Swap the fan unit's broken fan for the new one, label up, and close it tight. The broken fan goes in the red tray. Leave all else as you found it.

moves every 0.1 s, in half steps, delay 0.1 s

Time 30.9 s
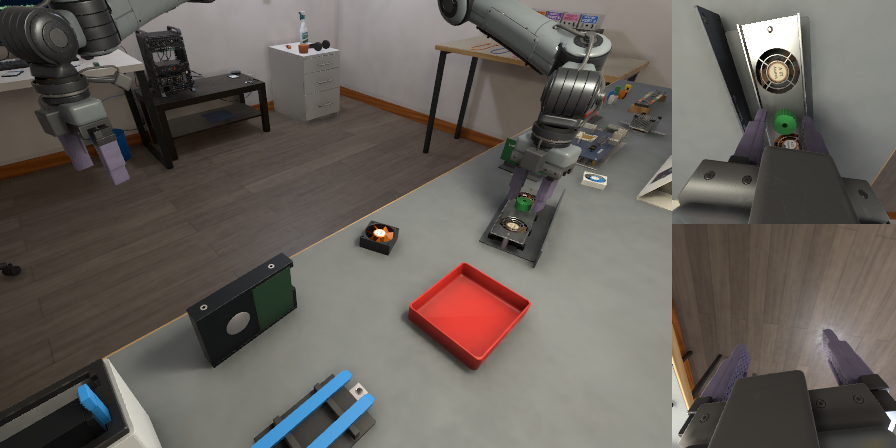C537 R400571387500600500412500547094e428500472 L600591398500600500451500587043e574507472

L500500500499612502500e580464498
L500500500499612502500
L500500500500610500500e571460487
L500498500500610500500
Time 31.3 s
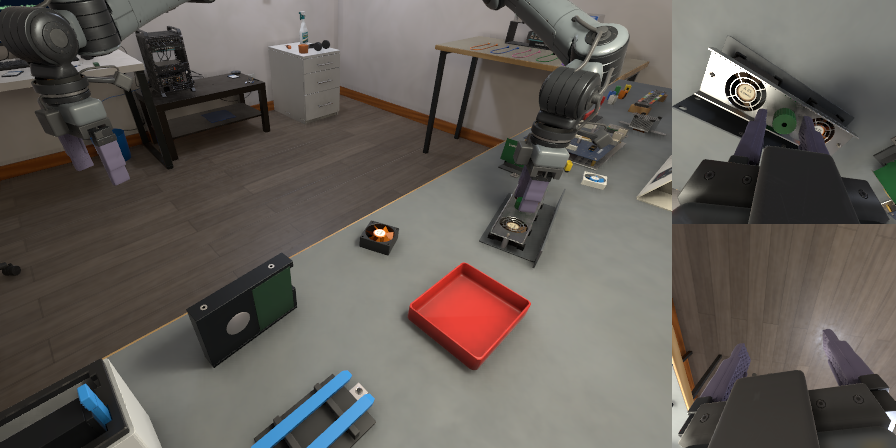C537 R400571387500600500412500547094e428500472 L600591399500600500533500594043e593499471

L500498500500612500500e562458477
L500500500500612500500
L500500500499610502500e553456470
L501500498499610502500
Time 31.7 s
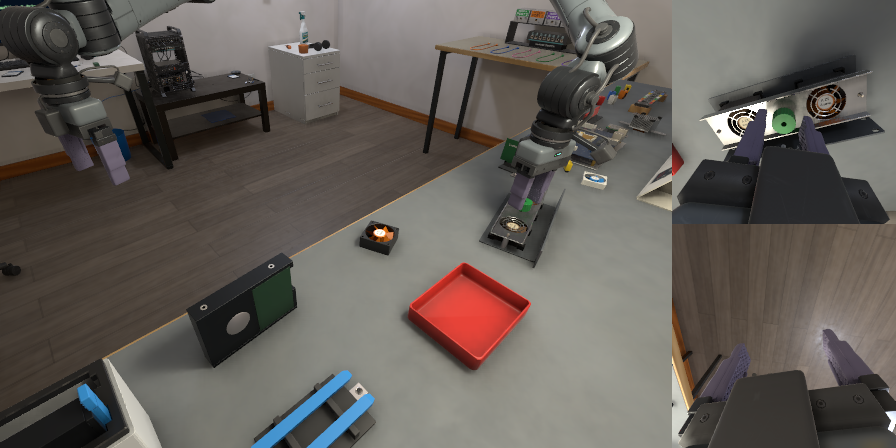C537 R400571387500600500412500547094e428500472 L600591399501600500593499536043e607489467

L501500498500612500500e545454462
L500500500500612500500
L500500500500610500500e535456456
L500502500500606500500
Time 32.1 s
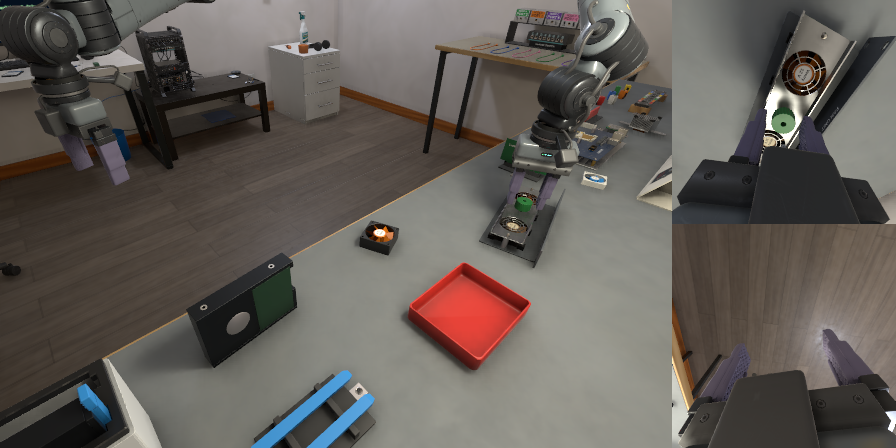C537 R400571387500600500412500547094e428500472 L600592399500600500589500454043e617479458

L500502500500590500500
L500502500500566500473e519464453
L500502500500534500500
L501500498500510500500
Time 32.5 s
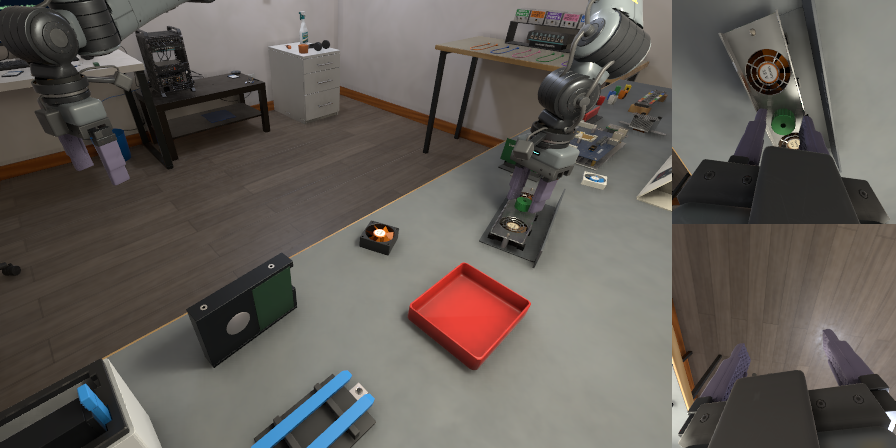C537 R400571387500600500412500547094e428500472 L600592399500600500540500408043e623470448

hold
hold
hold
hold
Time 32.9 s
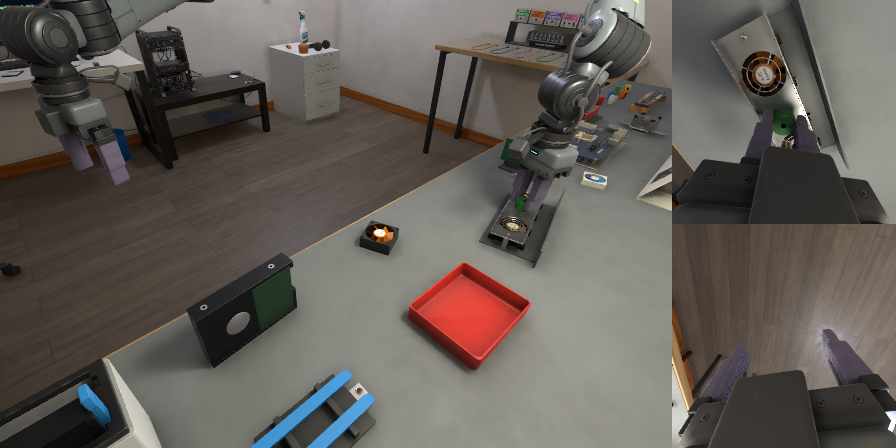C537 R400571387500600500412500547094e428500472 L600592399500600500536500407028e623469447

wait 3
L501500498
hold
hold
L501500498500466500500
L501500498500430500500
L501500498499406502500
L501500498499394502500e473544548
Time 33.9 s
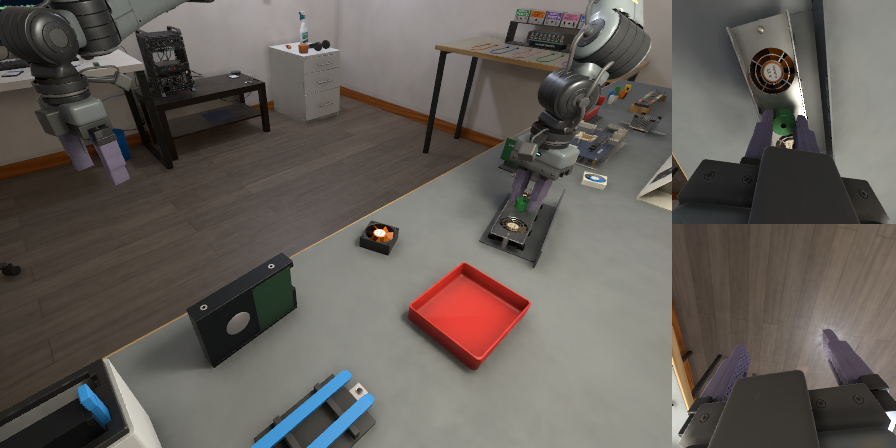C537 R400571387500600500412500547094e428500472 L600592399500600500559500419028e622471450

L501500498500388500500
L501500498500388500500
L501500498500388500500e457548543
L501500496500388500500
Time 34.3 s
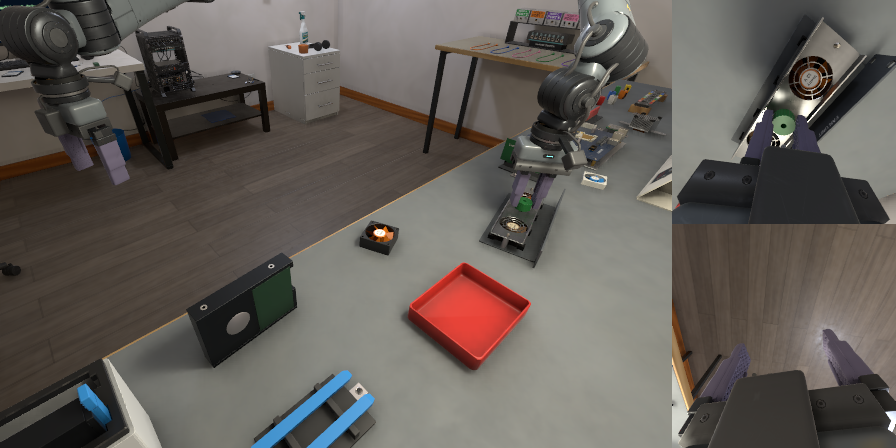C537 R400571387500600500412500547094e428500472 L600592399500600500599500489028e615481460

L501500496498388499500e447548536
L501500496498388499500
L501500496500388500500e439546527
L501500496500388500500
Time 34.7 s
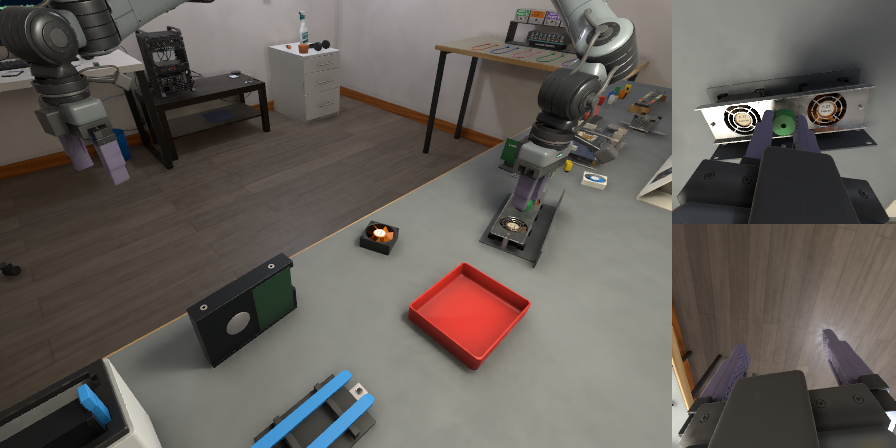C537 R400571387500600500412500547094e428500472 L600592399500600500574500567028e604491468

L501500496498388499500e431544519
L501500496498388499500
L501500496500388500500
L501500496500388500500e418536502
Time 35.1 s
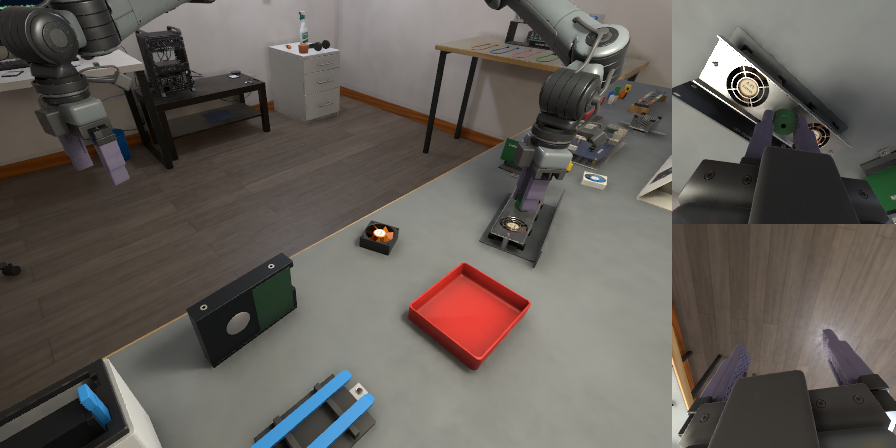C537 R400571387500600500412500547094e428501472 L600592399500600500498500600028e589501471

L501500496498388499500
L501500496500388500500
L501500496500388500500
L499500496500388500500
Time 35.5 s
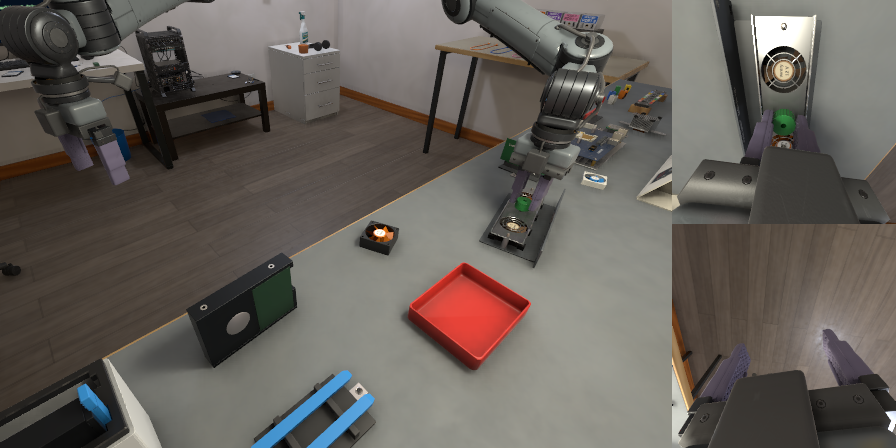C537 R400571387500600500412500547094e428500472 L600592399500600500423499564028e572508471

L501500496500386500500
L499500496500388500500
L501500496500388500500
L499500496500388500500
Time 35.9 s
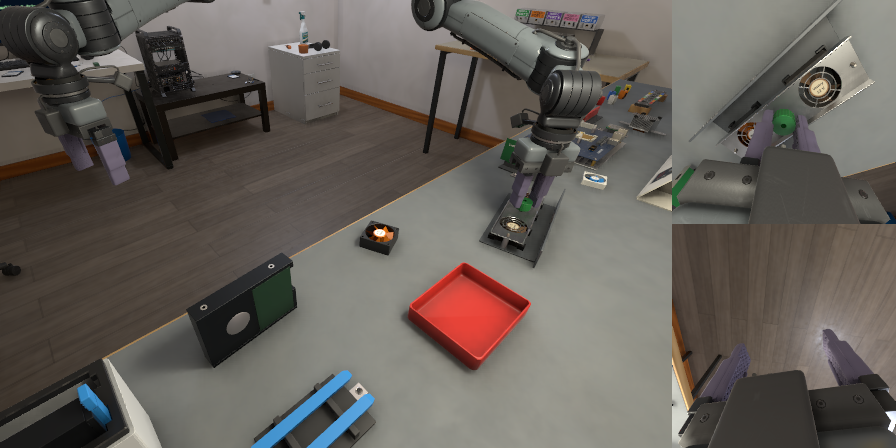C537 R400571387500600500412500547094e428500472 L600592399500600500401500483028e557511469

L499500496500388500500
L499500496498388499500
L499500496498388499500
L499500496500388500500
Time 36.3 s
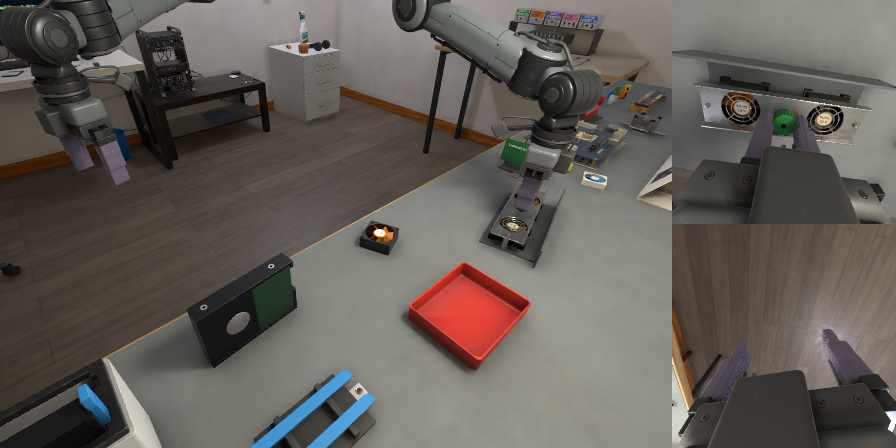C537 R400571387500600500412500547094e428500472 L600592399500600500449500414028e547511466

L499500496500388500500
L499500496500388500500
L499500496498388499500
L499500496498388499500
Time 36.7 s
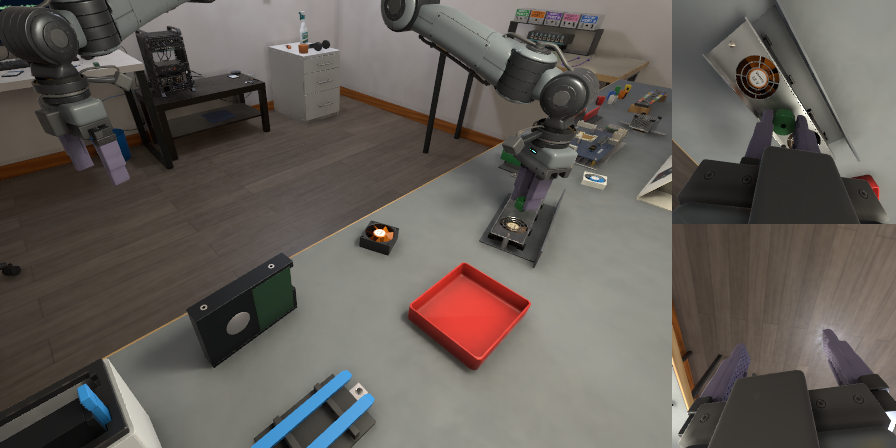C537 R400571387500600500412500547094e428500472 L600592399500600500531500405028e541511462

L501500496500388500500
L501500496498388499500
L501500496498388499500
L501500496498388499500e484496451
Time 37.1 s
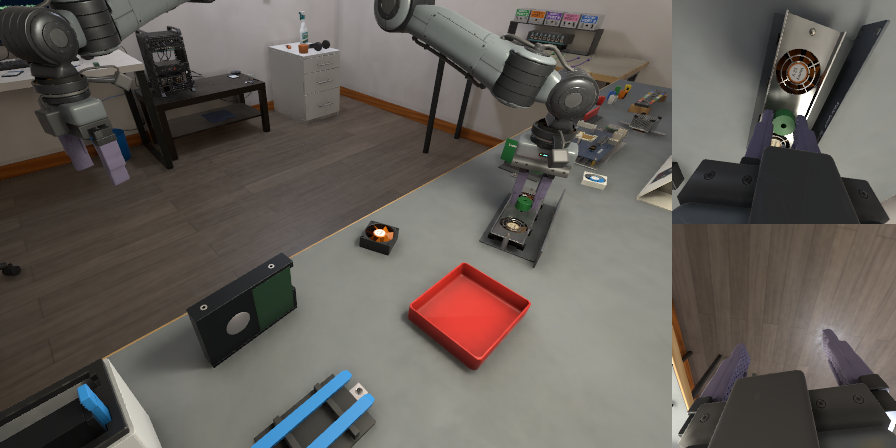C537 R400571387500600500412500547094e428500472 L600592399500600501592500461028e537511454

L501498496498388499500
L501498496498388499500
L502498494498388499500
L501498496500392500500e486482431
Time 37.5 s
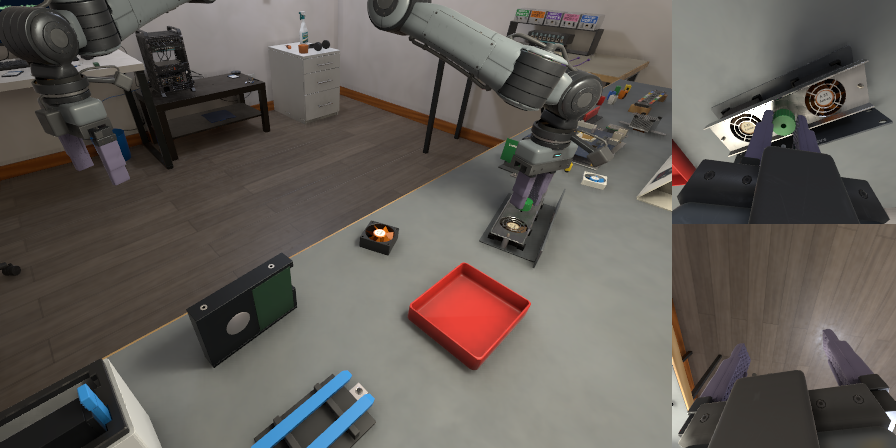C537 R400571387500600500412500547094e428500472 L600592399500600500590500544028e532510442

L501498496502412501500
L501498496503436499500
L501496496501464498500
L501492496
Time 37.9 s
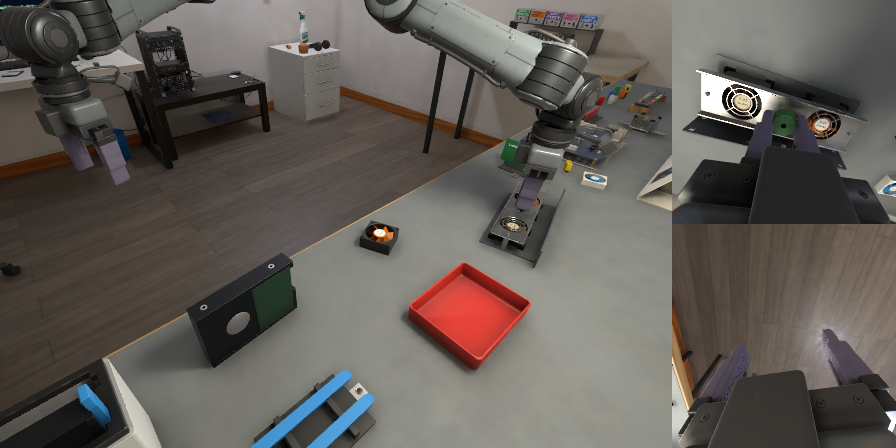C537 R400571387500600500412500547094e428501472 L600592399500600501542500591028e530506429

L501488496
L501488496
hold
hold
